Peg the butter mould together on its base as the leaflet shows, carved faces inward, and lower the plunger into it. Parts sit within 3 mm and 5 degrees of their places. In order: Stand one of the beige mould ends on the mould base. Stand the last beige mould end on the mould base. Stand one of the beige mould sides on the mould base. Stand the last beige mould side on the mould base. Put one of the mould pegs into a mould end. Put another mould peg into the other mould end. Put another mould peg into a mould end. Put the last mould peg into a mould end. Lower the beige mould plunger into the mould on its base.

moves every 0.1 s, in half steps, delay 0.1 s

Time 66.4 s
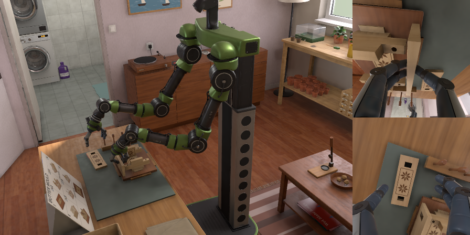C528 R366755674489598515571497570097t500443646i512557647m488557647e465721708 L408766634486593534408500460008t500512644i512488646m488488646e517731623

R463582513470548483500
R479586510481530490500
R490578505
R500552502
hold
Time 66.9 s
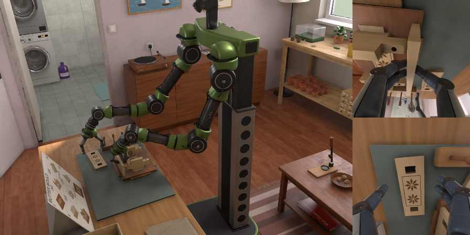C528 R360772676501600500587499549097t500443646i512557647m488557647e458716710 L408766634486593534408501460008t500512644i512488646m488488646e517731623

R504506500500500502500
L502498500
hold
hold
L504502502504500498500
L506504501508502495500
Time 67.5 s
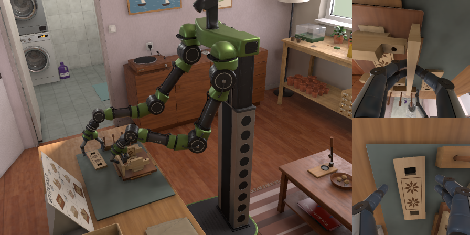C528 R360774676500600500587500549097t500443646i512557647m488557647e458717710 L408766634486593534408501460008t500512644i512488646m488488646e517731623

L508504501508502495500
L508502501
L508500503
L510500503
L511500505
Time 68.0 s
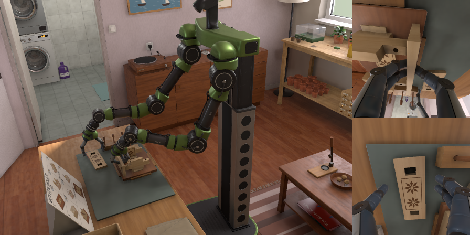C528 R360774676500600500587500549097t500443646i512557647m488557647e458717710 L409767635488592538408504461008t500512644i512488646m488488646e517731622

L510500503
Lt500476487i500522489
hold
hold
L508500503504500496500
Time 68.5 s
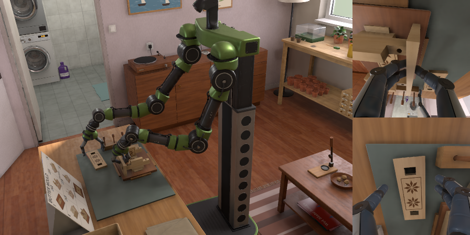C528 R360774676500600500587500549097t500443646i512557647m488557647e458717710 L410767635488592538408504461008t500512644i512488646m488488646e518731622

L515500507505502491500
L521500508
L523498510
L523498510
L523498510
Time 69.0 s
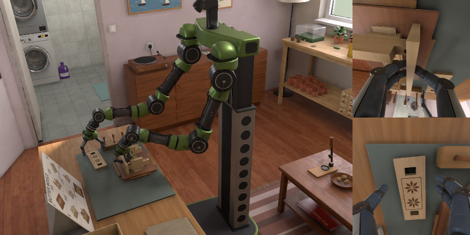C528 R360774676500600500587500549097t500443646i512557647m488557647e458717710 L413767637492591540408508462008t500512644i512488646m488488646e519731622

L523500510
L523498510
L519498508
L515500507
L510500503
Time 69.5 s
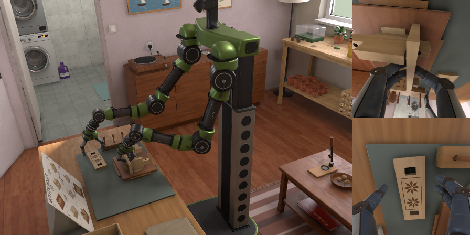C528 R360774676500600500587500549097t500443646i512557647m488557647e458717710 L417767639492591540408508462008t500512644i512488646m488488646e523733623

hold
hold
hold
R502518500t500505500i500496500m500495500 Lt500488495i500512495m500512495
R502536500 Lt500501500i500501500m500501500
R502542500i500496500 Lt500501500i500499500m500499500
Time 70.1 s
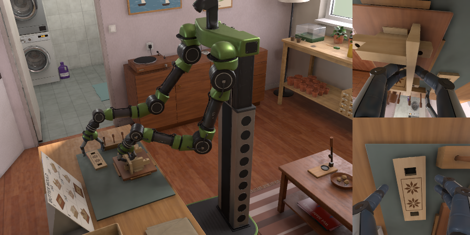C528 R360776676500600500587500549094t500445646i512555647m488555647e458716710 L418767639492591540408508462008t500513644i512488646m488488646e524733623

R502532502t500505500i500496500m500495500 L502498500t500502500i500497500m500497500
R502518502t500505500i500496500m500495500 Lt500502500i500496500m500496500
Rt500505500i500496500 Lt500508500i500490500m500490500
Rt500505500i500495500m500495500 Lt500516500i500487500m500487500
Rt500505500m500495500 Lt500512501
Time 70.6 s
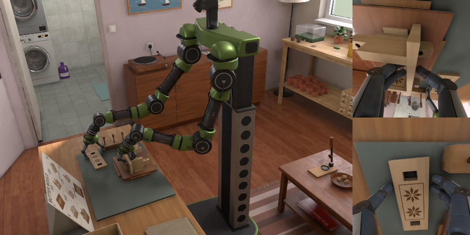C528 R360781677500600500587500549081t500452646i512550647m488549647e458716710 L418767639492591540408509462021t500519644i512481646m488481647e524733623

Rt500505500i500495500m500495500 Li500493500m500493500
Rt500505500i500495500m500495500 L500496500
Rt500505500i500495500m500495500
Rt500505500i500495500m500495500
Rt500499500i500495500m500495500
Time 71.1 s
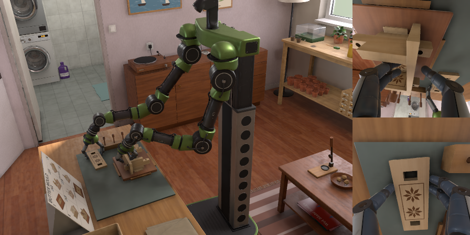C528 R360781677500600500587500549068t500458646i512544647m488543647e458716710 L418767639492591540408509462040t500529645i512472646m488472647e523733623

Rt500499500i500495500m500499500
Rt500506500i500496500m500496500
Rt500520497i500489499m500488499
Rt500531492i500480497m500479496
R502496500t500532491i500476496m500475496 L502496500
R502480500t500532491i500474495m500473495 L502478500
R502458500t500531491i500473495m500472495 L502454502498500502500
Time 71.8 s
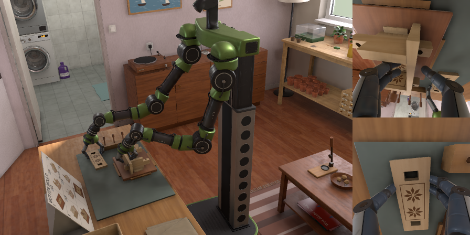C528 R360781677500600500587500549064t500462645i512542647m488542647e458716710 L418766639492591540408509462040t500529645i512472646m488472647e523733623

R502430498 L503430508487498513500
R504410498 L502418518474496524500
R508392495496498500500 L503424530461494538500
R511380493494494499500 L502434538450494549500
R515374491494490499500 L502448540445494555500
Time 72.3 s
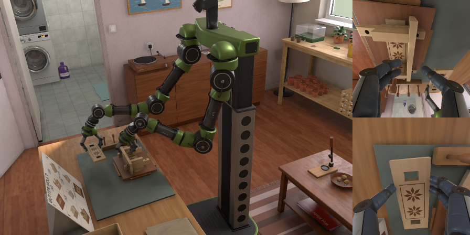C528 R360765676500600499587501549064t500462645i512542646m488542647e458717710 L417752642477594525409488460040t500529645i512472646m488472647e525733625

R515372489492490499500 L500454542441494558500
R519374484490488499500 L498458542441492560500
R520374482490486497500 L498460542441492560500
R524376480488482497500 L498462542441494560500
R528380477484480497500 L498462542441494560500
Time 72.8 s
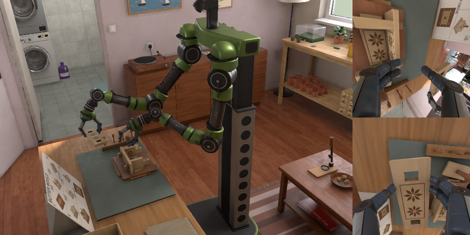C528 R363738673501600493582504557064t500462645i512542646m488542647e456715710 L416742649439577484428437472040t500529645i512472646m488472647e537736628

R535394471480474496500 L498464542441494560500
R541414466476470496500 L496466543439494560500
R545460464475468494500 L494466543439494560500
R543504464476468496500 L492466539441494558500
R537544468480474496500 L481466532445494555500
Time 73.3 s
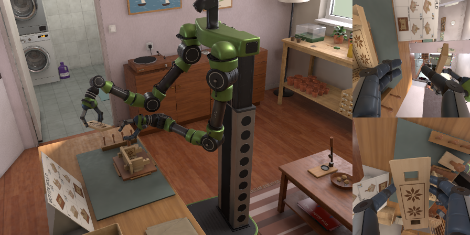C528 R371721666506597478569512571064t500462645i512542646m488542647e452712710 L414734657416531455464407504040t500529645i512472646m488472647e538736631

R528558475484480497500 L468468519450496549500
R519546484490488497500 L453476496465498533500
R509524493494494499500 L446484479482500518500
L458490476
L478494484498500502500
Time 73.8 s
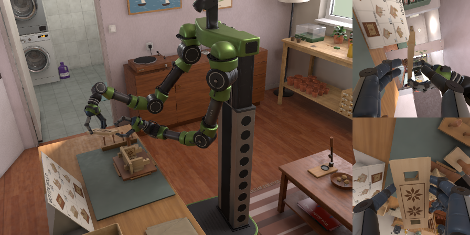C528 R375730662510595470561518577064t500462645i512542646m488542647e457716712 L405728658414494450489405530040t500529645i512472646m488472647e529733636

hold
hold
hold
hold
L485502489500502504500t500495500i500505500m500505500
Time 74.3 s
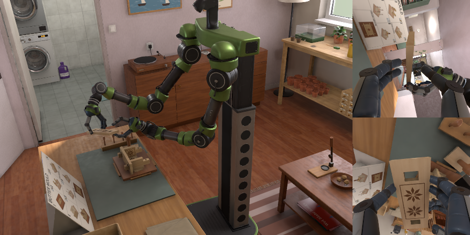C528 R376730662510595470561518577064t500462645i512542646m488542647e457716712 L403727657414493450489405530040t500529645i512472646m488472647e527733636

R504498498 L470506481503502508500
L466504477501502508500t500495500m500505500
L474502480t500495500i500505500m500505500
L487498489t500495500i500504500m500505500
Lt500495500i500504500m500505500
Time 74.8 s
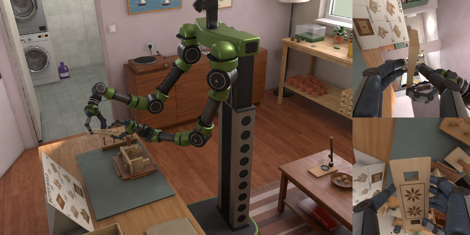C528 R375730662510595470561518577064t500462645i512542646m488542647e457716712 L398728654414490451493405530028t500523645i512478646m488478647e522731637

Lt500495500i500504500m500505500
Lt500495500i500504500m500505500
Lt500495500i500504500m500505500
Lt500495500i500504500m500505500
Lt500495500i500504500m500505500
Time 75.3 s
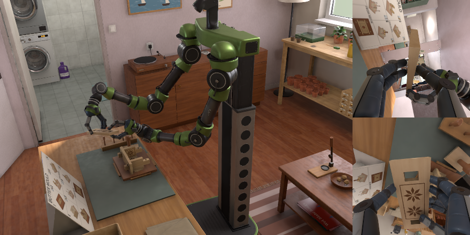C528 R376730662510595470561518577064t500462645i512542646m488542647e457716712 L397728654414490451493405530014t500516645i512483646m488485647e522731637

Lt500498500i500504500m500501500
Lt500501500i500505500
Lt500493497i500504498m500506497
Lt500482491i500511495m500515494
Lt500472485i500518491m500521490
Lt500472484i500521490m500523489
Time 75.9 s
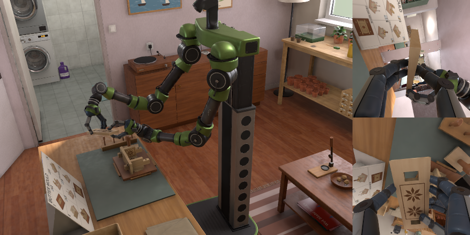C528 R376730662510595470561518577064t500462645i512542646m488542647e457716712 L397728654414490451493405530010t500513645i512487646m488487646e522731637

hold
Lt500474485
hold
Rt500516497i500486498m500486498
R502496500t500499500i500499500m500499500
Rt500498500i500501500m500501500
Rt500498500i500502500m500503500
R502494500t500497500i500504500m500503500
R502490502t500490500i500508500m500508500
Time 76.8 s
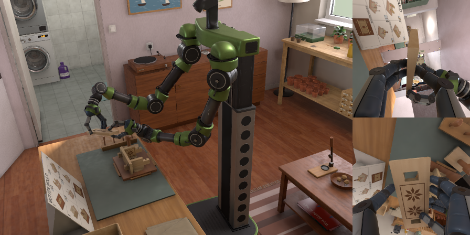C528 R376729662510595470561518577069t500459645i512545646m488545647e457716712 L397728654414491451493405530008t500512644i512487646m488487646e522731637

R500484504t500489500i500509500m500508500
R501480506i500505500m500506500
R501476506i500501500m500501500 L508498497506500495500
R501472506 L520502498513502489500
R501472510t500500501 L536504497522502480500
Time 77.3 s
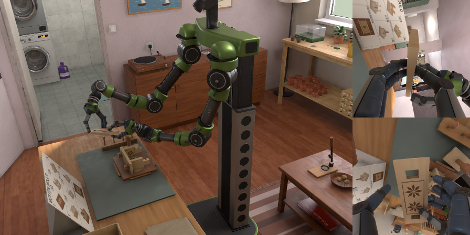C528 R375726663510595470561518577087t500448645i512552647m488552647e456715712 L398728654413493450492405529008t500512644i512487646m488487646e522731637

R499474516502498500500i500499500 L546508498528504473500
R500482524504496502500 L552508497531504469500
R499494532508494503500 L554510499531506467500
R499508536510494503500 L554510497533506467500
R500518538511492505500 L552510497533506467500
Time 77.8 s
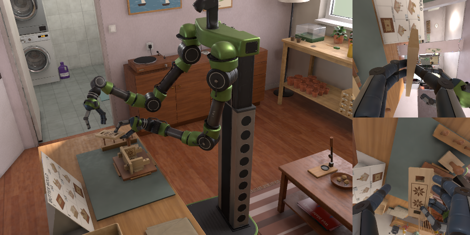C528 R374723668510596473559516579086t500448646i512552647m488552647e454714713 L407731653414521454472405509008t500512644i512487646m488487646e533735633

R500524538510492503500 L552508497533504467500
R499528536513492505500 L552510497533504467500
R501530536513492505500 L554510497533504467500
R501532534513492505500 L552510497533504467500
R501532534510494503500 L552510497533504467500
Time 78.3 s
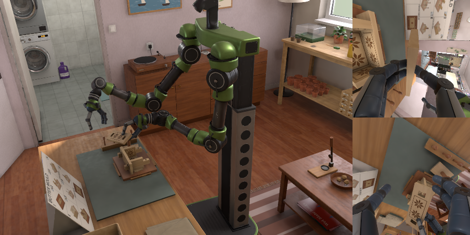C528 R374729676508598481554511584086t500448646i512551647m488552647e454715716 L418735653422552467449415488008t500512644i512487646m488487646e542736628

R501532532510494503500 L552510497533506467500
R501532534510494503500 L552512497533506467500
R501532534513492505500 L552512497535506467500t500475486i500522489
R501532534513492505500 L552512495535504467500
R501532532512492503500 L552512495533504465500
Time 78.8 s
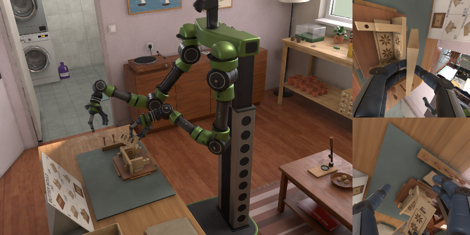C528 R373736684507599490549506587086t500448646i512551647m488552647e456716718 L429738653437576486429436471008t500512644i512487646m488487646e546737625

R501532532510492503500 L552512495533504465500
R501532532510494503500 L550512495533506467500
R501532532511494505500 L550512495533506467500
R501532530511494505500 L550512495533504467500
R503532528510494503500 L552516493533504467500
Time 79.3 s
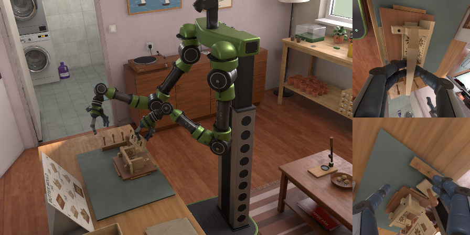C528 R373743691504600498544500590086t500448646i512551647m488552647e458718719 L440741652459591508415464462008t500512644i512487646m488487646e549737623

R502530526508494503500 L552522493533504465500
R502528520506496503500 L548540494533504467500
R501528516506496501500 L542566494529504471500
R503530512 L532586495522504478500
R503528508 L518596496
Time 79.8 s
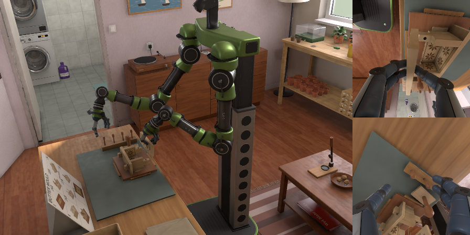C528 R373750696503600504541495591086t500448646i512551647m488552647e460720720 L450751651481593531409495460008t500512644i512487646m488487646e552737622

R502526504 L499584494
R502524502500500502500 L485562491
R502520500 L479536490
hold
hold
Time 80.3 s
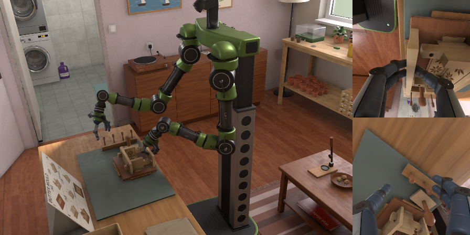C528 R373756697502600504541495591086t500448646i512551647m488552647e462721721 L449765650486593534408500461008t500512644i512487646m488487646e555736622

L502500498
hold
hold
L498502498504500498500
L496504496508500495500
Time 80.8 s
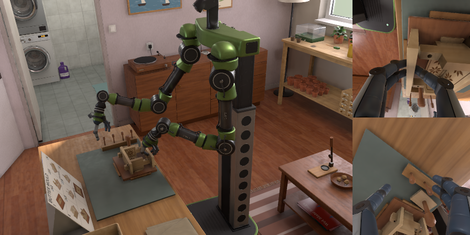C528 R373756697502600504541495591086t500448646i512551647m488552647e462721721 L448766650485593534408500460008t500512644i512487646m488487646e555736622

L493504495508500495500
L495502494
L496500496
L496500496
L494500497500500500500t500476487
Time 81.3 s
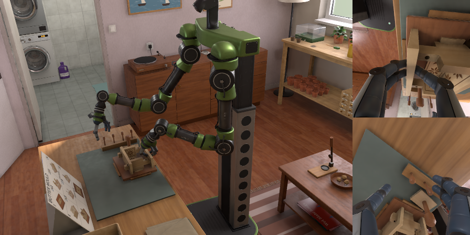C528 R373756697502600504541495591086t500448646i512551647m488552647e462721721 L447767649488592538408504461008t500512644i512487646m488487646e553736622

L494500497
hold
hold
hold
L496500496500500502500
L489500495498500504500
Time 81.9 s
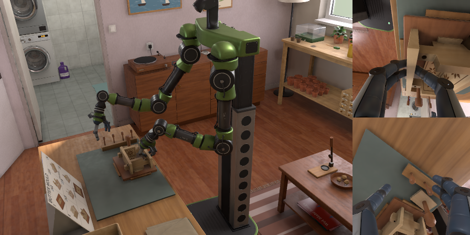C528 R373756697502600504541495591086t500448646i512551647m488552647e462721721 L446767649488592538408504461008t500512644i512487646m488487646e552737623

L483500492
L481500492
L481500490
L481500490
L481500490
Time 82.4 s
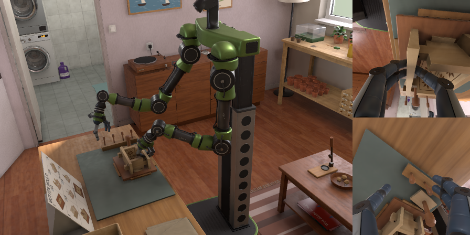C528 R373756697502600504541495591086t500448646i512551647m488552647e462721721 L442767647487592537408503461008t500512644i512487646m488487646e549737623

L481498492
L485498491
L489500495
L496500496
hold
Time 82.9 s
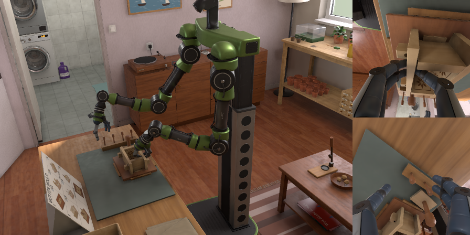C528 R373756697502600504541495591086t500448646i512551647m488552647e462721721 L438767645487592537408503461008t500512644i512487646m488487646e546737623

hold
hold
R502484500t500503500i500496500m500496500 Lt500482491i500517492m500518492
R502474500t500511500i500488500m500489500 L500502500t500494498i500506498m500506498
R502478500i500488500m500489500 L500500500t500501500i500499500m500499500
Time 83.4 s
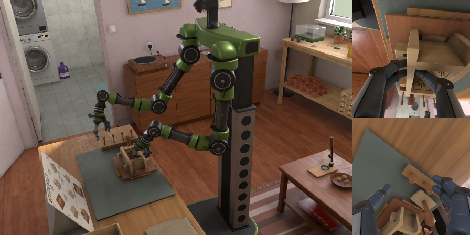C528 R373755697502600504541495591083t500449646i512550647m488550647e462721721 L438767645487592537408502461008t500512644i512487646m488487646e545736623

R502496500t500511500i500488500m500488500 L502494500t500502500i500498500m500498500
R502516500t500511500i500488500m500488500 L502478500t500503500i500497500m500497500
R502530500t500512500i500488500m500488500 L502456500t500504500i500496500m500496500
R502536502t500512500i500488500m500488500 L504432498t500511500i500491500m500491500
R502534500t500513500i500488500m500488500 L505418493t500510501
